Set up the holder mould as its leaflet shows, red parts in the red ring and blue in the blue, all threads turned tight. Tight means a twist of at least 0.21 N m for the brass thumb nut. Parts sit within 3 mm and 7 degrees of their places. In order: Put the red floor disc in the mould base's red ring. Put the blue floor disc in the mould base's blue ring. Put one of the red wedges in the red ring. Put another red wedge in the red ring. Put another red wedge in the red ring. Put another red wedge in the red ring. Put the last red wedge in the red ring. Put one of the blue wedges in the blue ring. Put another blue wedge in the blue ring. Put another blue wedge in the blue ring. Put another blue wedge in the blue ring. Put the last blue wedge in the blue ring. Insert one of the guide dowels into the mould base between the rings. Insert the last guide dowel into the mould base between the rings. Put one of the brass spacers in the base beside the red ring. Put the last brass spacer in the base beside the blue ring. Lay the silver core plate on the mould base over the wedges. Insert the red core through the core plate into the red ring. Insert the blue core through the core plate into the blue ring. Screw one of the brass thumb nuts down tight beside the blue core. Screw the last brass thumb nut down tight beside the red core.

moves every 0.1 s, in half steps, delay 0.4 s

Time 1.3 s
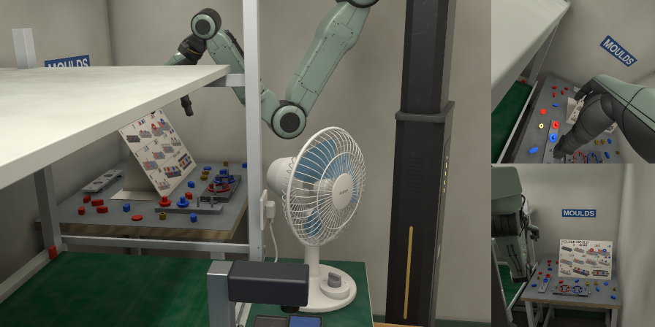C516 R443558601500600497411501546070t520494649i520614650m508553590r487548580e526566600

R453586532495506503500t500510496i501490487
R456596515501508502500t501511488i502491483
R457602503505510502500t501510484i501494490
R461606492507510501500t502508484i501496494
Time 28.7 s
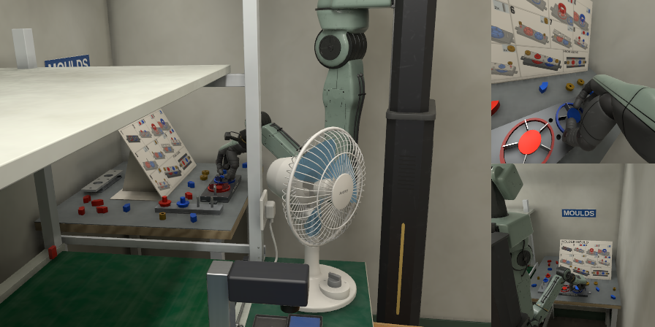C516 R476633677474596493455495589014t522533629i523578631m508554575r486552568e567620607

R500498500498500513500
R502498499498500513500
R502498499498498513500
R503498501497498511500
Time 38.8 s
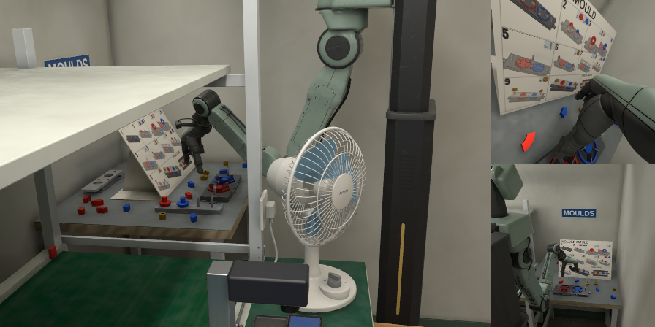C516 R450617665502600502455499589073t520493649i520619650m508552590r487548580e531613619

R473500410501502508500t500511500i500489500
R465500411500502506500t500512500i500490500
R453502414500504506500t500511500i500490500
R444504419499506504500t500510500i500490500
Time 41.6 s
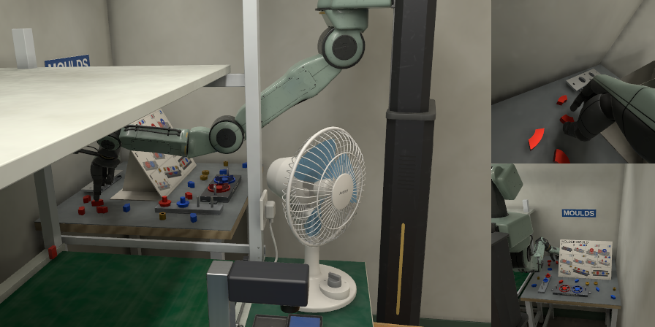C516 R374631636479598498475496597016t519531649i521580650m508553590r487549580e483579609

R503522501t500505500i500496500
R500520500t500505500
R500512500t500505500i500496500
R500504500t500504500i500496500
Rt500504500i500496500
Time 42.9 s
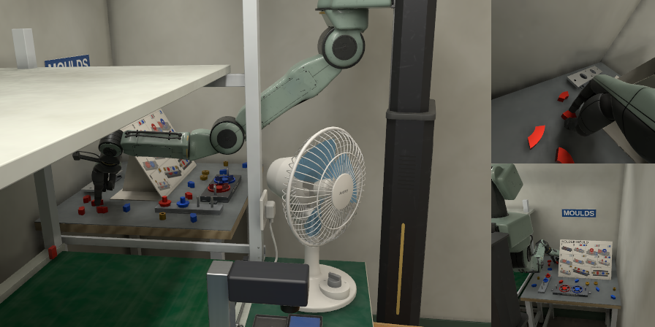C516 R374636637478598499475496597004t519539649i521572650m508553590r487549580e484579609

R524470482501504497500m500500496r500500497
R543470469501508497500m500500496r500501497
R562470463501510497500
R576474463501510496500m500500496r500501497
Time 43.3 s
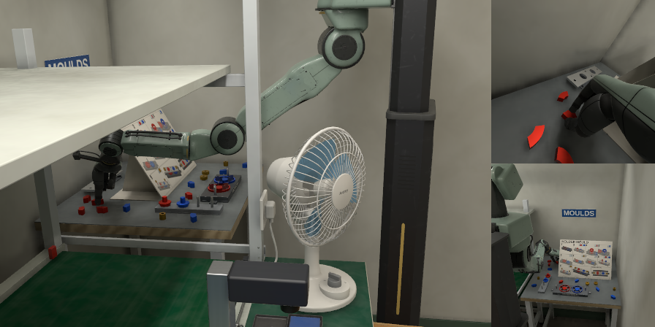C516 R374634636478598499475496597002t520541648i521572649m508552585r487549575e485580608

R584476468501510497500
R590480479501508497500m500500497r500501497
R596484490499506498500m500501497
R599486506499506498500
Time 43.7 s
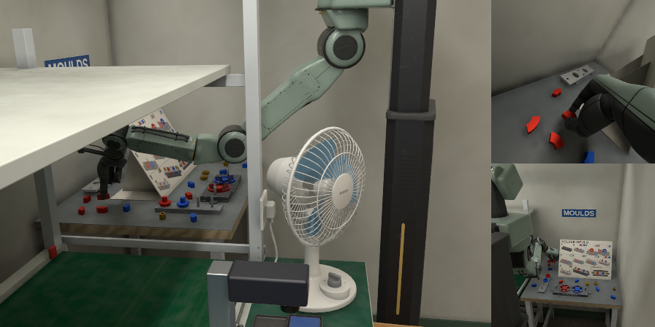C516 R385627629480598501481495598002t520541648i521572649m508553581r487550572e493589604

R600486518500504500500r500501499
R604486529
R610488540500500500500
R612490546499500503500
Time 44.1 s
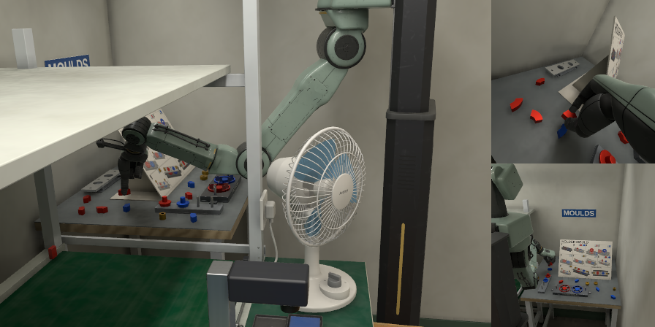C516 R405623626479598502486495599002t520541648i521572649m508553577r487551568e507601603

R611494550
R612496552501502502500
R611498550
R611502544499502498500
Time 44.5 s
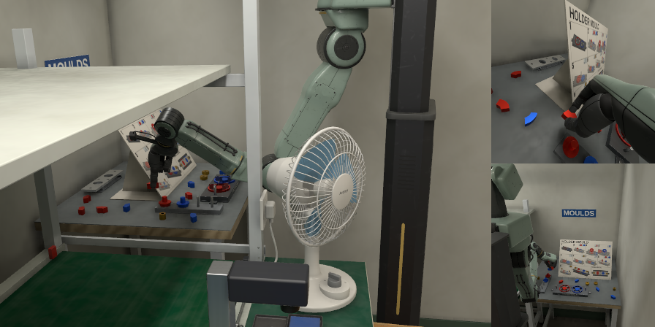C516 R428620633478597502487495599003t520541648i521572649m508554576r487551568e526612606

R610508535499506498500
R597516527501508496500
R580522518501506496500
R552524510501506496500
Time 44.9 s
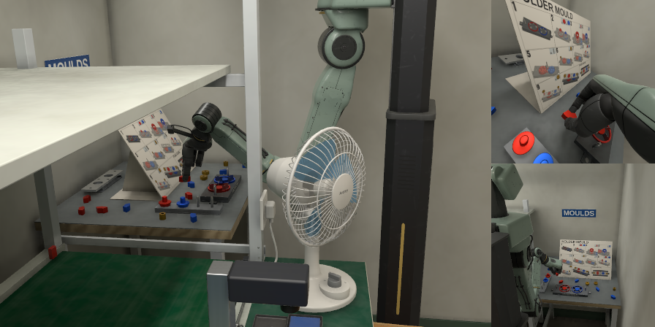C516 R453619643476597502488495599003t520541648i521572649m508554576r487551568e546618610

R527524504
R511516501
hold
hold
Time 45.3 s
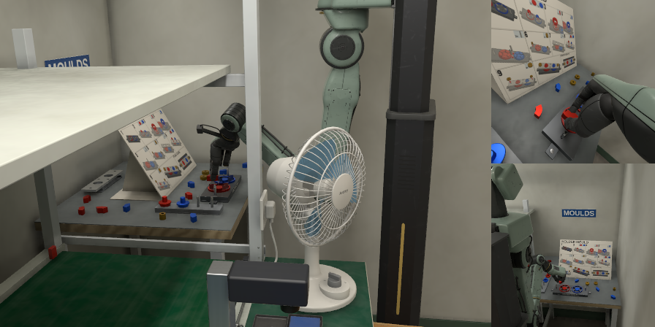C516 R472622648477597502492496600003t520541648i521572649m508554576r487551568e562620609

hold
hold
R499502503499498498500
R499504503
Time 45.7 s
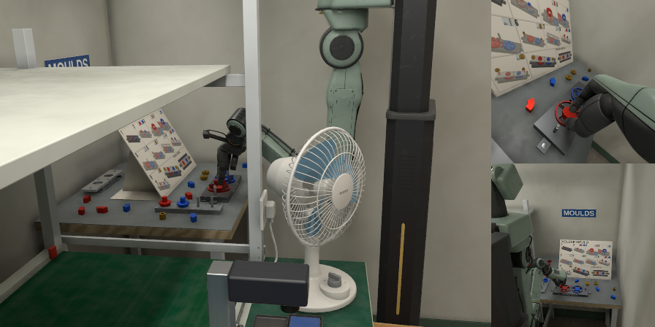C516 R475625648478598503493496600003t520541648i521572649m508554576r487551568e564620609

R498506501500498500500
R500508500
R502512499
R500514500
R498512501
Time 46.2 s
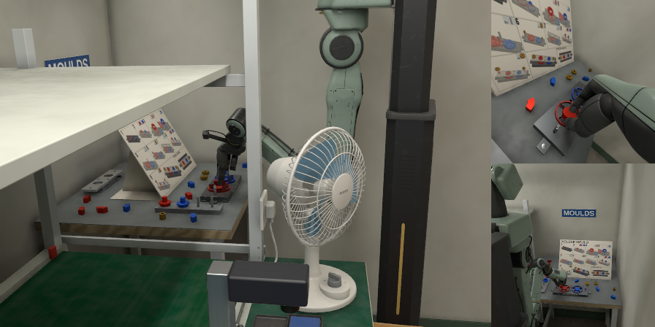C516 R474626649479598502492496600003t520541648i521572649m508554576r487551568e564620609

R501510502
R501510502
R501510502
hold
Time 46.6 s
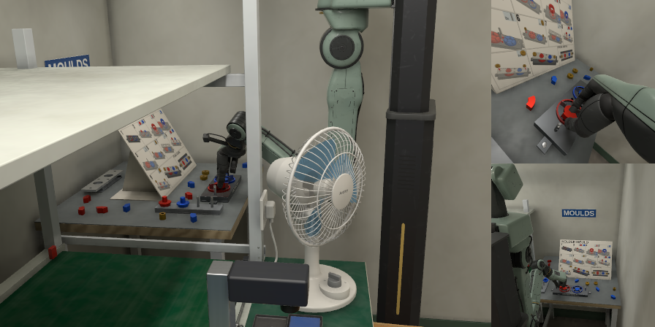C516 R474628649479598502491496600003t520541648i521572649m508554576r487551568e566620608

hold
hold
hold
hold
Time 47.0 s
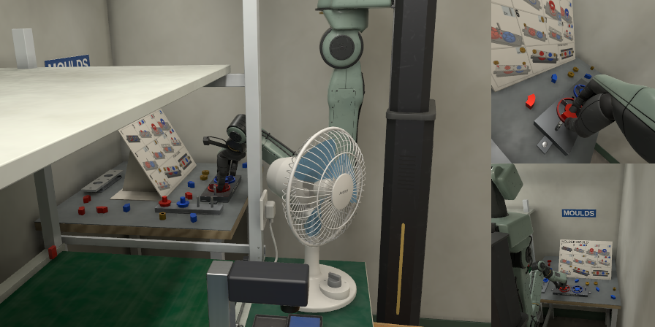C516 R474630649479598502491496600003t520541648i521572649m508554576r487551568e567620608

R500500500t501504499i501496499
R500502500t499500500i500499500
Rt500499500i500501500
hold
Rt501500500i500501500
R500500500t500499500i499502500
R500490500t500498500i499503500
R498482501t500499500
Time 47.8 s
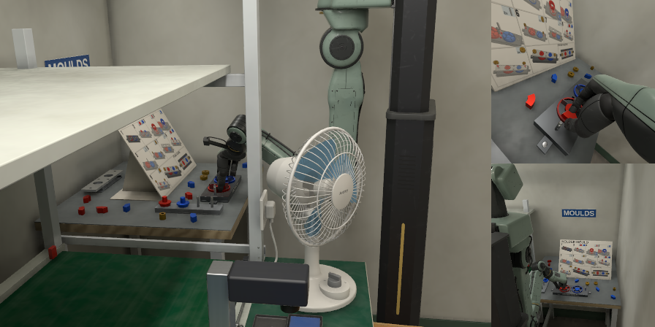C516 R474631649479598502491496600005t519539648i521573650m508554576r487551568e567620608

R493480511500498500500t500496500i499504500m500499503r500499503
R485480520t500495500i499505500m500500505r500498507
R468474530502498499500t500495500m500497507r500497508
R447468532504498499500m500500508r500498508
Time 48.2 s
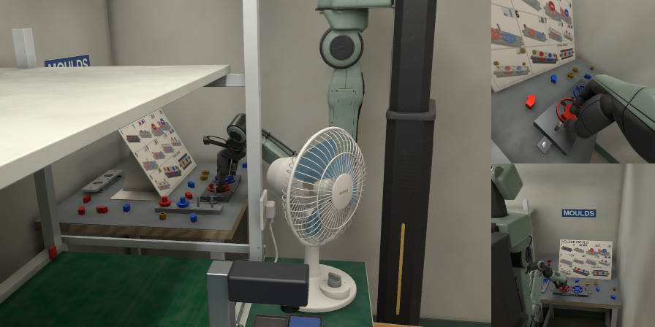C516 R474629649479598502491496600008t519537648i521575650m508554576r487551568e566620608

R430466519504498499500
R417470498504498499500m500501505r500500503
R407476472506500500500
R397482449506504500500m499500503r500500501
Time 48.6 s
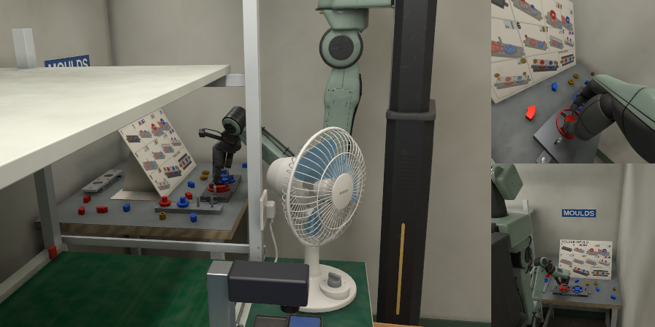C516 R467623655479598503490495599014t519532648i520580650m508551583r487548576e555619610

R395488435504504501500
R397492429504504501500
R398498426503504501500
R398502426503504501500
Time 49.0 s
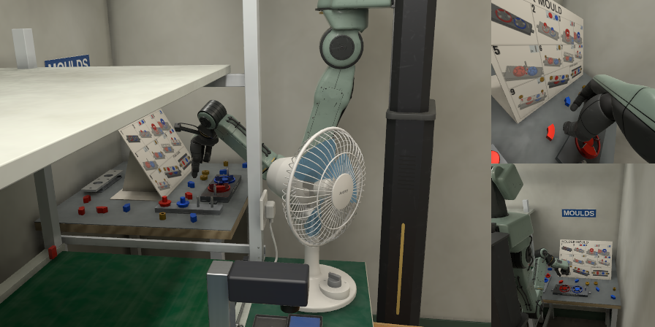C516 R447617650480598507490491599015t519532648i520580650m508552588r487548579e535615611

R402506431500504500500
R404508437498504501500
R409512448499504503500
R413516459497504503500
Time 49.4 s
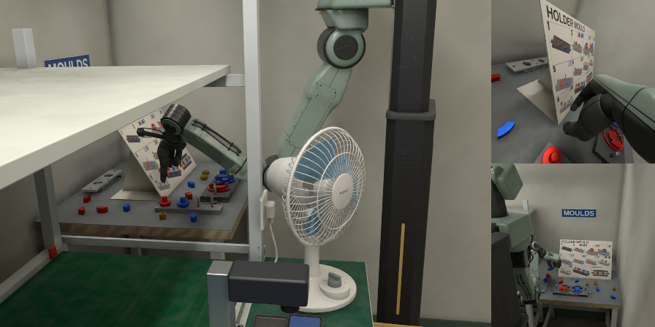C516 R424617634481598511494488599015t519532648i520581650m508552589r487548579e516607604

R419520470495504504500
R424524481494502502500
R427528490492500502500
R434530498493500504500
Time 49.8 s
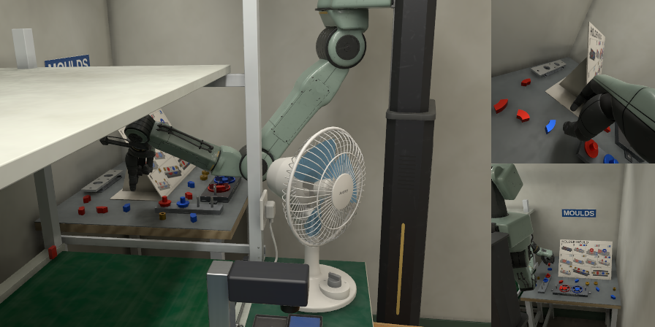C516 R403620622482598511498488599015t519532648i520581650m508552589r487548579e500595598

R443532506493502504500
R459530509492502502500
R476526510
R490518508497500503500
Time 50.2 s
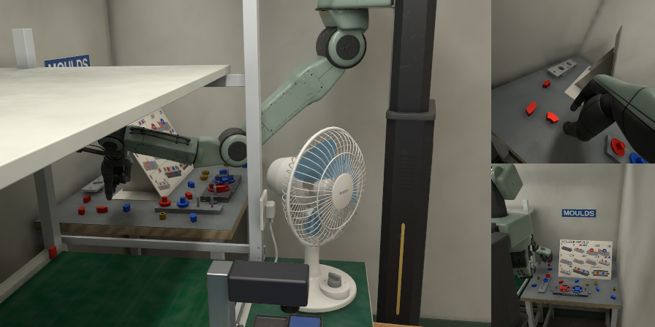C516 R387625618481598508499492600015t519532648i520581650m508552589r487548579e487582596

hold
hold
hold
hold
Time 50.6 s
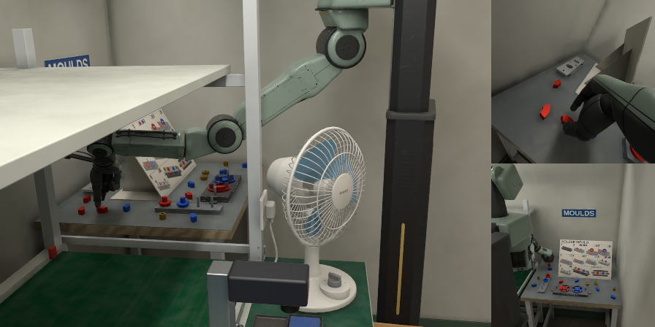C516 R381631619480598504501496600015t519532648i520581650m508552589r487548579e482575597

R501510502500498500500
R501520504t500501500
R503524501t500504500i500496500
R500520500500498500500
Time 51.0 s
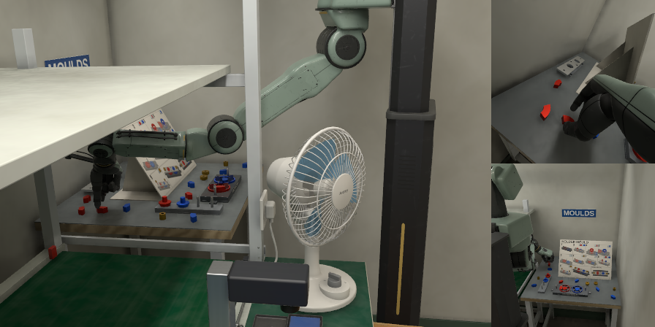C516 R381631620479598504501496600015t519532648i520581650m508552589r487548579e482576598

R500514500t500504500
Rt500503500i501496500
Rt500503500
Rt500503500i501496500
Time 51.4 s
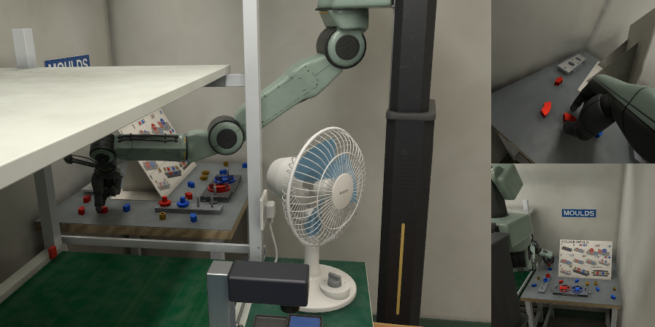C516 R381635620479598504499496600011t520535648i520578650m508552589r487548579e483577598

Rt500503500i500496500
Rt500504500i500496500
Rt500499500i499500500
Rt500503499i500497499
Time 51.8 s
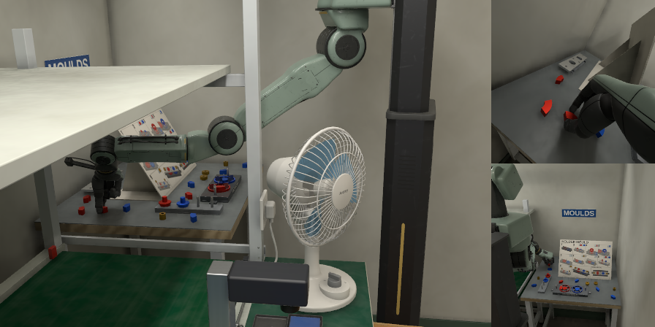C516 R381636620479598504499496600006t520538648i521574650m508552589r487548579e483577598

R500498500t501507498i501494498m500500497r500500497
R503488501t501510497i502491497m501500496r500500496
R507476502
R520470502501496497500m500500496r500500496
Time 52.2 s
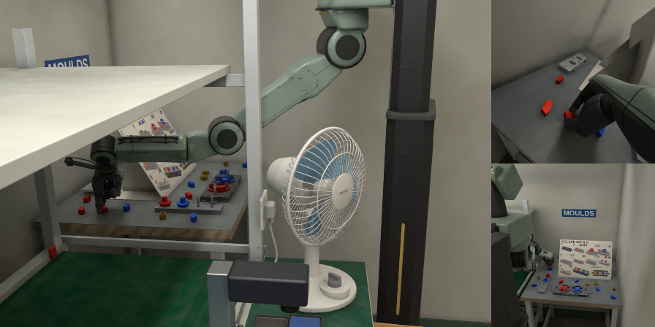C516 R381636620479598504499496600004t520539649i521573650m508552589r487548579e483577598

R533468504501492496500i501492498m500500496
R544470507501488496500m500500496r500500497
R554476510501486496500m500500496r500501497
R561480512501484496500
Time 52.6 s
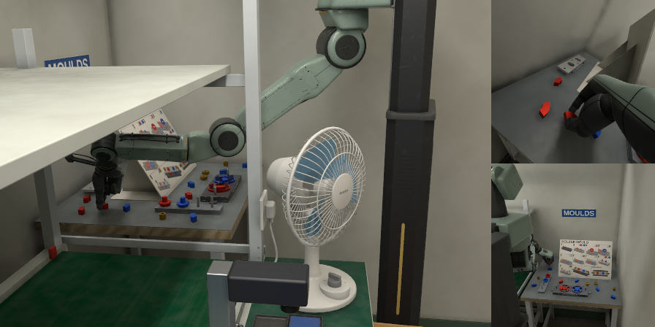C516 R383632620480598504498496600002t520541648i522571650m508552585r487548575e485580598

R564482515501484496500i501491497m500500496r500501497
R566484516501484496500
R574486520501480496500m500501497r500501497
R580488525501478496500
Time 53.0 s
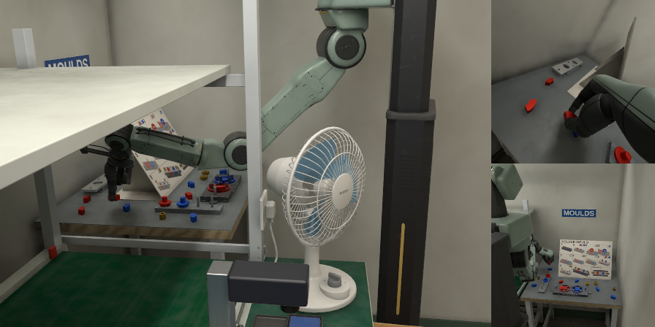C516 R395626622482598502487495599002t520541648i522572650m508553580r487549571e496592600

R585488529501478497500
R591488533500476500500r500502499
R595490539500474500500
R597494546498472501500
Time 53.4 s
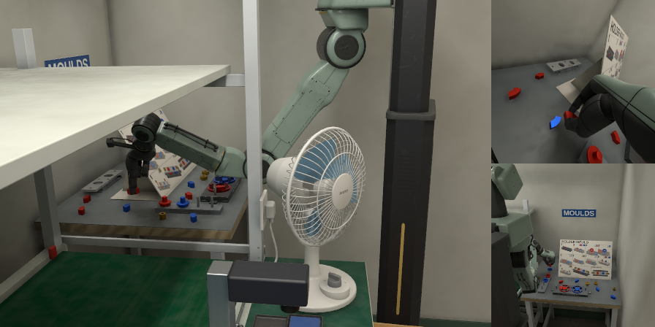C516 R411622626484599500472495596003t520541648i522571650m508554576r487550568e510604604

R599496552499470503500
R598500556499470503500
R595506559497472503500
R585510561497474503500
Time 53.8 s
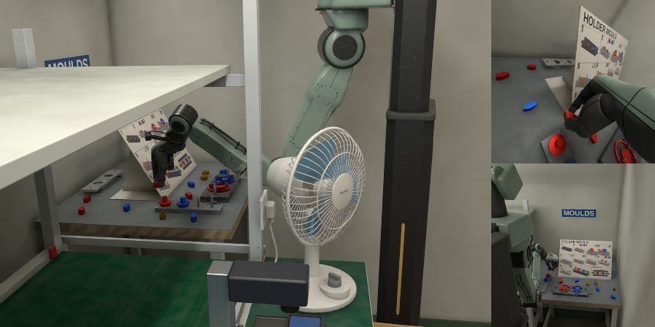C516 R431620634484599497454495589003t520541648i522571650m508554576r487552567e530613609

R576512557498476501500
R571516555500478500500
R564518553500480500500
R550516543500486500500
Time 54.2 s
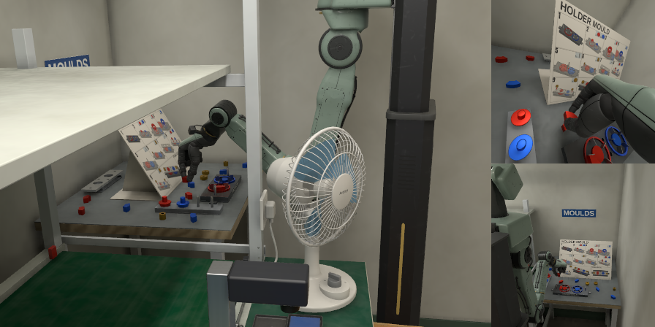C516 R452621647482598491435495576003t520541648i522571650m508554576r487552567e551619613

R532514527500490500500
R516510516
hold
hold
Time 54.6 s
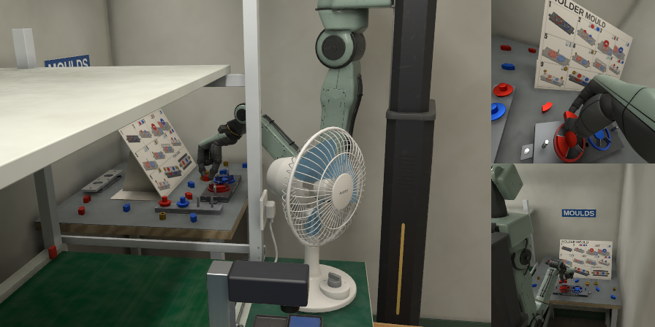C516 R466624658483598488425495566003t520541648i522571650m508554576r487552567e561620611

hold
R500500500
hold
hold
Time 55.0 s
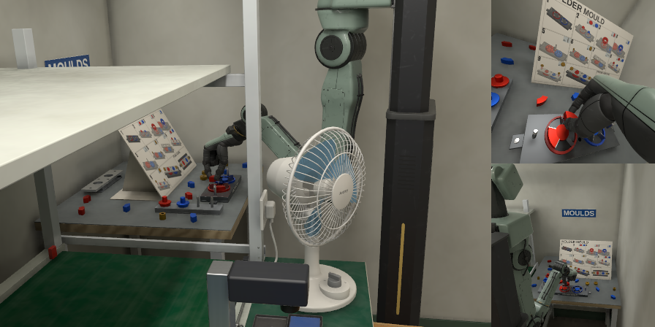C516 R468625660483598487423495564003t520541648i522571650m508554576r487552567e562620611

R500502500500504500500
R500504500499508498500
R499506498499506498500
R499508498
R500510500
R500512500
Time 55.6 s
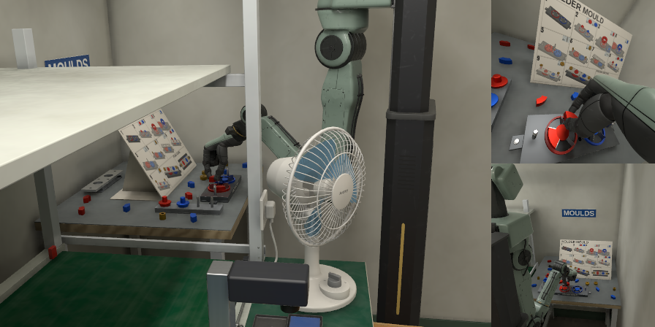C516 R468626660484598488425496566003t520541648i522571650m508554576r487552567e562620611

R502512499
R501510497
R501510497
R502510499
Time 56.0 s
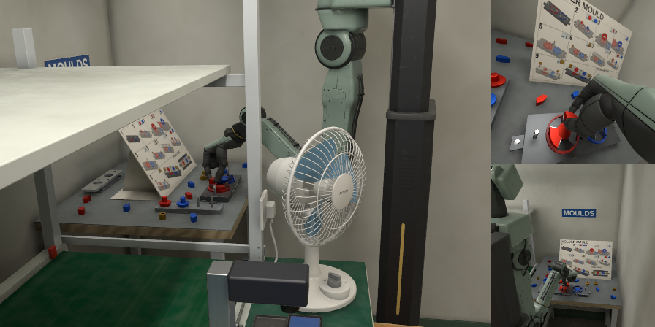C516 R468628660484598488426496567003t520541648i522571650m508554576r487552567e563620610

hold
hold
hold
hold
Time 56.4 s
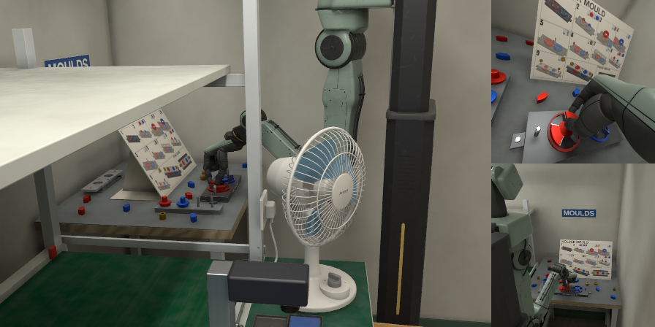C516 R468630660484598488426496567003t520541648i522571650m508554576r487552567e565620609

hold
R500504500t501504499i501496499
Rt500499500i500499500
R500506500i500501500
hold
Rt500498500i500500499
R500504500i500501499
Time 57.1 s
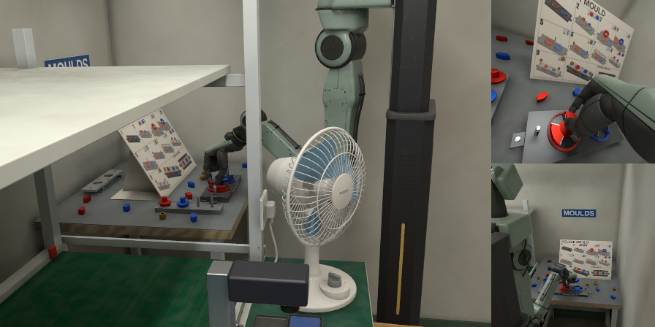C516 R468630660484598488426496567003t520541648i522572650m508554576r487552567e565620609

R500494500t500495501i500502500
R497484499
R489482493m500500502r500499502
R480486483504496499500t500498500i499502500m500499506r500498506
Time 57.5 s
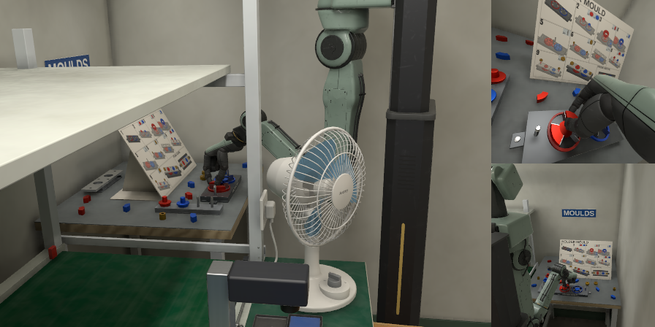C516 R468630660484598488426496567004t520540647i522574650m508554576r487552567e565620609

R463484470507492496500t500496500i499505500m500498508
R445480455509490495500m500500504r500499506
R424478443510486492500i499503500m500500503r500499506
R412480436514486491500m500500503r500499506
